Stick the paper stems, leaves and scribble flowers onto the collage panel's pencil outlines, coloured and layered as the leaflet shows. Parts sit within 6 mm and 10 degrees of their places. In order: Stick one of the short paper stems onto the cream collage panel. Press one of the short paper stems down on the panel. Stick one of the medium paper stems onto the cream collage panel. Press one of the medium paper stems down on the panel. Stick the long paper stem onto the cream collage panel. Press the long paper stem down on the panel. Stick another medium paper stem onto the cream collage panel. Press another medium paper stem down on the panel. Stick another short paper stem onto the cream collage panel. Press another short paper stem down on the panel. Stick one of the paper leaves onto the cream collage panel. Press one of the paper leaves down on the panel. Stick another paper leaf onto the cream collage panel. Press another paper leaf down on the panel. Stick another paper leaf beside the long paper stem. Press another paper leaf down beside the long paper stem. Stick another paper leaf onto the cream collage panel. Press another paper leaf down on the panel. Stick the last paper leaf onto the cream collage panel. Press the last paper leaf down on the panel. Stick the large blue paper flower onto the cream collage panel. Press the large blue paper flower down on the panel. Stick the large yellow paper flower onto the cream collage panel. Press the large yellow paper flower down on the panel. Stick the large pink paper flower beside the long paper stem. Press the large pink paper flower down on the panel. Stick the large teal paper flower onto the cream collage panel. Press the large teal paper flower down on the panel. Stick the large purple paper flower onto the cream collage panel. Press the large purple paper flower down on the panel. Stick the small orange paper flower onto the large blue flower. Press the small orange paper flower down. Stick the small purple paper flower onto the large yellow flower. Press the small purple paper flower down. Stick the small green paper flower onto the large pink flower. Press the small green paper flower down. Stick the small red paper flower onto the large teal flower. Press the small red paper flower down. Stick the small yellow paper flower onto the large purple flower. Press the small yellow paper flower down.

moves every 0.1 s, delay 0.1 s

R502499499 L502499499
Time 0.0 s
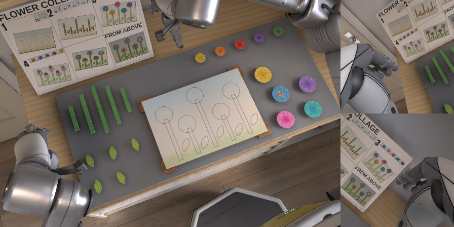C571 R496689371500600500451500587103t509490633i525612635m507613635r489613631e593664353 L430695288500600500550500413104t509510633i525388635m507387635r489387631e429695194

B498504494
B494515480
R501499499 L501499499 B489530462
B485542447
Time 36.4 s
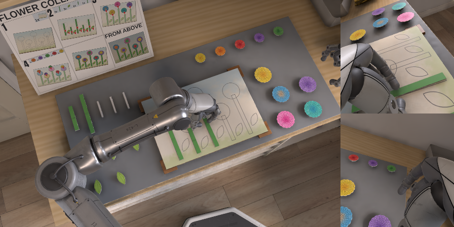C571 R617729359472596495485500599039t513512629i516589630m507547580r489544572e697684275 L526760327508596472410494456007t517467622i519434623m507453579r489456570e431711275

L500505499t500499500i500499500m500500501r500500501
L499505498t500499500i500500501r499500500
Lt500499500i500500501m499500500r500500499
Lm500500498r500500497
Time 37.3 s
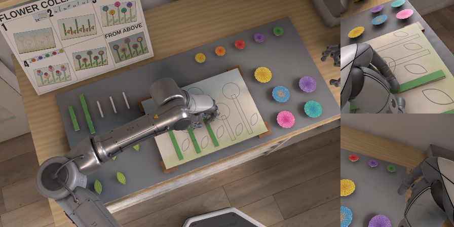C571 R617729359472596495485500599039t513512629i516589630m507547580r489544572e697684275 L526761327507596472410493456005t517465622i519436622m507453577r489457569e431711275

L486481500i499498501
L473480501
L460484502501500499500i500501500e484491482
L451491503e481492478
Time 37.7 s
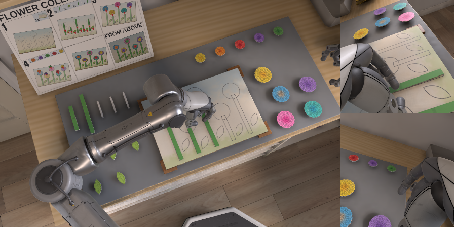C571 R617729359472596495485500599039t513512629i516589630m507547580r489544572e697684275 L520755327507596472411493456006t517465622i518433624m507453580r489456572e429708272

L445496504500501499500
L443500504500501499500
L443499505
L443499504
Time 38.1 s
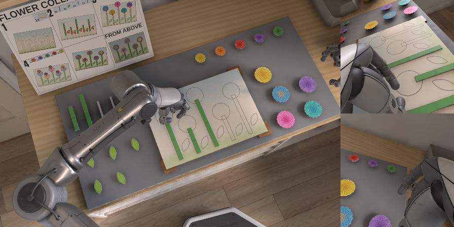C571 R617729359472596495485500599039t513512629i516589630m507547580r489544572e697684275 L499753329508596473410496456006t517465622i518434624m507453580r489456572e421706263

L443499504500501500500
L443500504500501499500e492498488
L443500505
L443500505
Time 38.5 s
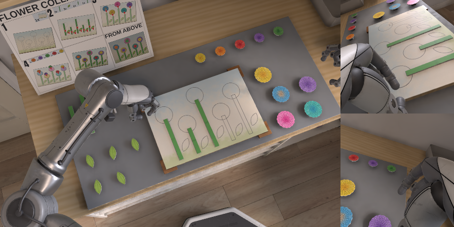C571 R617729359472596495485500599039t513512629i516589630m507547580r489544572e697683275 L476753331510596473410497457006t517465622i518434624m507453580r489456572e416706255

L444500504500501500500
L444499504501501500500
L443499505501501500500
L446501504e505501509
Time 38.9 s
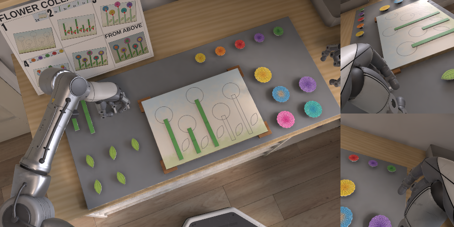C571 R617729359472596495485500599039t513512629i516589630m507547580r489544572e697683275 L453753334511596474409499458006t517465622i518434624m507453580r489456572e414707253

L453503504500500500500e507498513
L465505503500501500500e507499512
L478506502500501500500e507504511
L489506500
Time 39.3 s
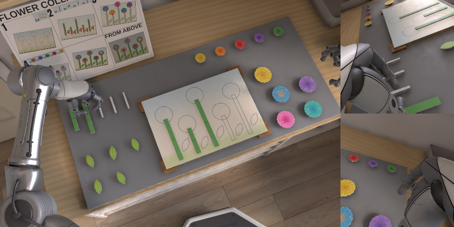C571 R617729359472596495485500599039t513512629i516589630m507547580r489544572e697683275 L434754336512596474409500458006t517465622i518434624m507453580r489456572e416706256

hold
hold
hold
hold
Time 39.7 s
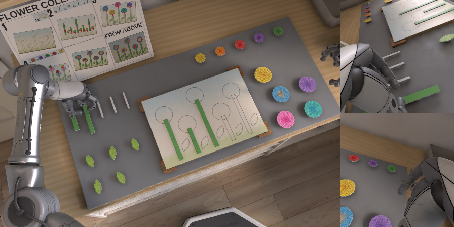C571 R617729359472596495485500599039t513512629i516589630m507547580r489544572e697683275 L431756336512596474409500459006t517465622i518434624m507453580r489456572e417708257

hold
hold
L501499500
hold
hold
